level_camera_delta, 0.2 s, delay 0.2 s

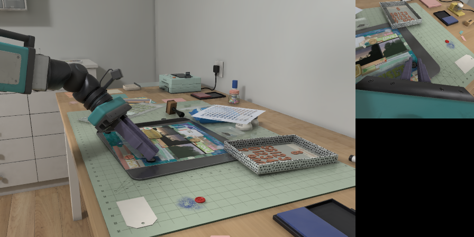R -66 302 766, 72 67 -18, -24 0 -97, 17. Camera 336, 0 27 96, 100 0 0

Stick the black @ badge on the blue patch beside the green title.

R499494501500500500483
